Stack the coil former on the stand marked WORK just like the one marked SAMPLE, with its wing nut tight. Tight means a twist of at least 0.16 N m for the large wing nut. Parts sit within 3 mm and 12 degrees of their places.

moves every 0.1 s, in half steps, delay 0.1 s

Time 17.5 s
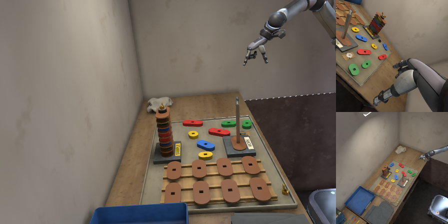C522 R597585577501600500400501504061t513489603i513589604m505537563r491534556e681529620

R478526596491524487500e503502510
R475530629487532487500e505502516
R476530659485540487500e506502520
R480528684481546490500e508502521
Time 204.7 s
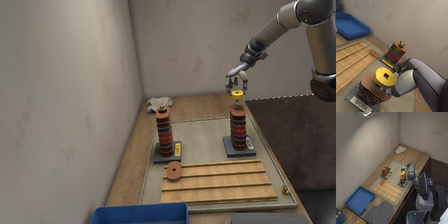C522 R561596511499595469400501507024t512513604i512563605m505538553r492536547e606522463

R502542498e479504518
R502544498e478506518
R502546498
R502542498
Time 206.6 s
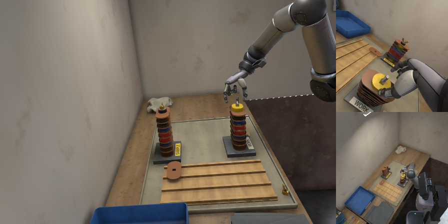C522 R559601510498595469400501507039t512504604i512574605m505537556r492535550e604523465

R415488407m500499504r500499504e494526432
R409522400496500500500m500499504r500500503e481532441
R409544400494500501500e472536450
R409556404494498503500t500501500
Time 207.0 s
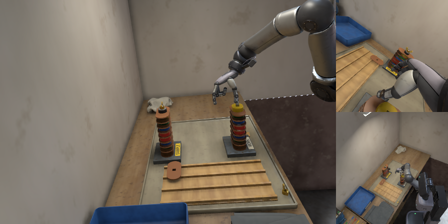C522 R546599496499594467400501507042t512502604i512576605m505536561r492534555e603526454

R406562408494498503500e467526487
R402566418494498503500
R397570429494500503500
R393574443494500503500
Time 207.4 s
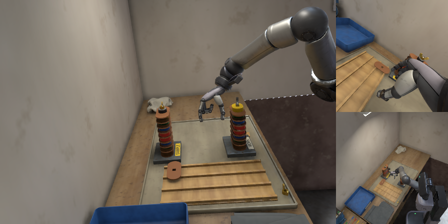C522 R531609482499593464400501506041t512502604i512576605m505536562r492534555e598531450

R388578458494500503500
R385582476
R385586490494500503500e409582534
R389590498
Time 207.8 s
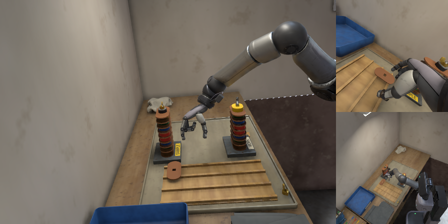C522 R513621475499592462400501505041t512502604i512576605m505536562r492534555e586539453

R398594499496500502500
R420588499
R442574499
R468548501
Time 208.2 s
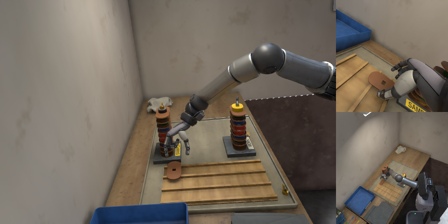C522 R497636475498591459400501505041t512502604i512576605m505536562r492534555e573553459

R486524499
hold
hold
R502498500500500500500
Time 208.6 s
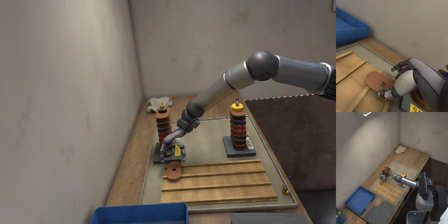C522 R494640475498591460400500505041t512502604i512576605m505536562r492534555e570559461

hold
R502498500
R502502500
R502518500t501505500i501495500
R500538500500502500500t500502500i500498500
R500552500t500505500i500496500
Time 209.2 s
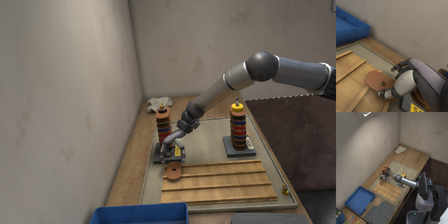C522 R494642475498591460400500505038t513504604i513573605m505536562r492534555e570559461

R500556500t500499500i500501500e484540505
R502540500t500499500e490530501
R502522498
hold
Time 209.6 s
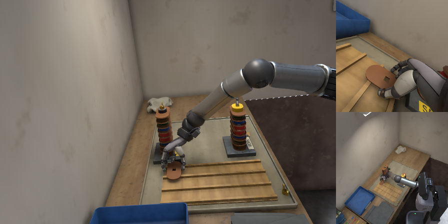C522 R494650475498591459400500506037t513505604i513574605m505536562r492534555e567564462

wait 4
R504496500
hold
hold
hold
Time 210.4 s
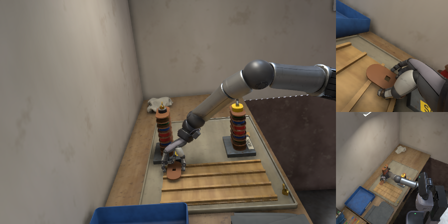C522 R494650475498591459400500506038t513504604i513574605m505536562r492534555e567565462

hold
Rt500505500i500495500
hold
Rt500505500i500495500
Rt500499500i500499500
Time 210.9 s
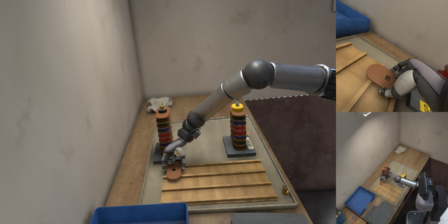C522 R494650475498591459400500506033t512507604i513570605m505536562r492534555e567565462

Rt500504500i500495500
Rt500507500i500493500m500500497r500500497
R506482499
R510454501t501508500i501493500
R525422506m500500497r500500498
R547398512r500500498e539420485
R572388520i500492499m500500497r500500498e553406481
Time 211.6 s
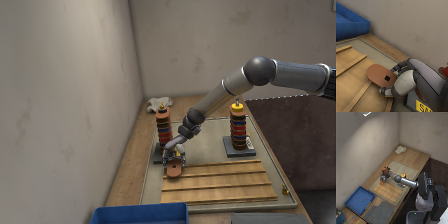C522 R495645475498591459400500506032t513509605i513569606m505537559r492534552e569561461

R592388524e563404480
R605396529m500500498r500501498e567406484
R615406534e571414488
R620412536e574420491
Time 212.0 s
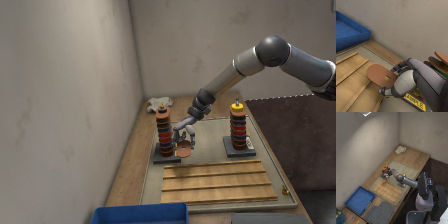C522 R507628479497591460400500506032t513508605i512569605m505537556r492534550e578546458

R622414537e578426493
R620410540e580432497
R614406542e580438499
R605400547500498500500e579444503
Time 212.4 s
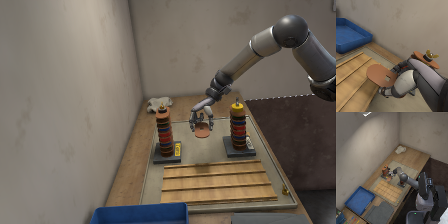C522 R525615485497591460400500507032t513508605i512569605m505537555r492535549e590534457

R593392552e575452507
R582390561t499508499m500501499r500501499e568458514
R576392570e558464521
R581420575e543472530
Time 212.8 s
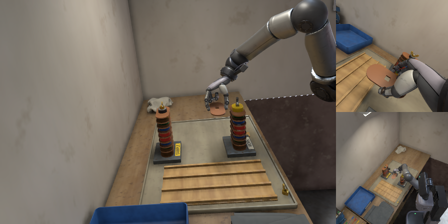C522 R540599493497591459400499506032t513508605i512569605m505537555r492535548e602526457

R593466578e515484533
R594508568e491494533
R583536553e472506529
R559538533e470510519
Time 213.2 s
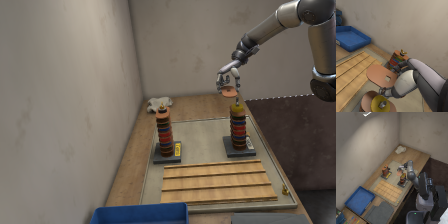C522 R554590505497591459400499506032t512508604i512569605m505538554r492536548e606522462

hold
hold
R506502499
hold
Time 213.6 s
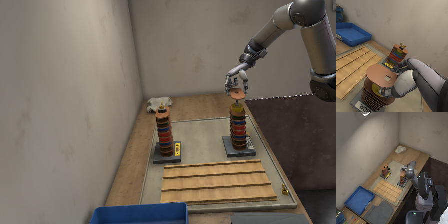C522 R561595509497591459400499506032t512508604i512569605m505538554r492536548e603523464

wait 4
R500500498
hold
hold
R500506498498500500500
R500516498496502500500
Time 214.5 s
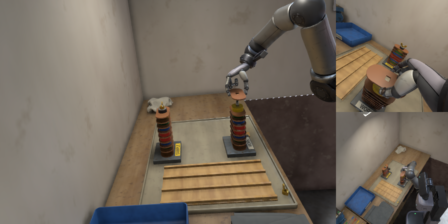C522 R561595509497591459400500506032t512508604i512569605m505538554r492536548e603523464

R500526498
R500534498
R500538498
R502540498t501508500i501493500
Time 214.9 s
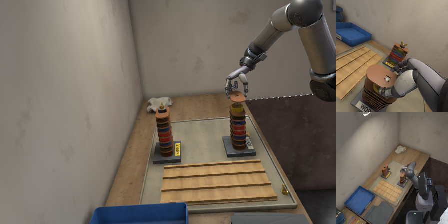C522 R561599509497591458400500506032t512508604i512569605m505538554r492536548e601523467

R502540498e480508520
R502536498e479508518
R500524498e485506511
Re491504507
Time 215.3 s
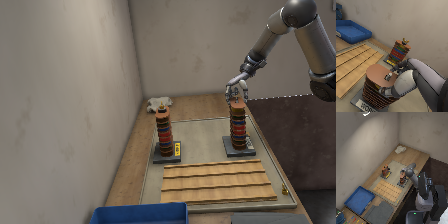C522 R561605509497591458400500506032t512509605i513569606m505538554r492536548e599524470

hold
R502500498
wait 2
Rt500504500i500496500
R500498498t500499500i500499500
R500496498t500498500i500501500
R500492502t500497500i500503500
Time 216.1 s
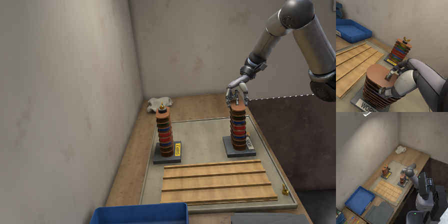C522 R561607509497591458400500506033t512507605i513570606m505538554r492536548e598525470

R498482520t500497500i500504500
R490472545
R468472575m500499504r500499503e481508558
R446482597m500500505r500499504e465518579
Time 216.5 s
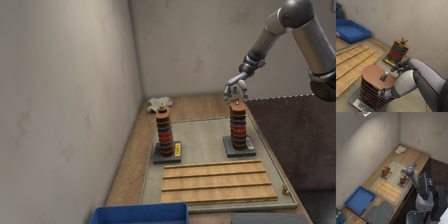C522 R560604513497591458400500506038t512505605i512573606m505537554r492536548e598524472

R425500605m500500505r500499505e452532593
R411518602500502502500m500500505r500499504e448544597
R402536593500508502500r500499503e448554589
R397546585500516502500r500500502e447560579
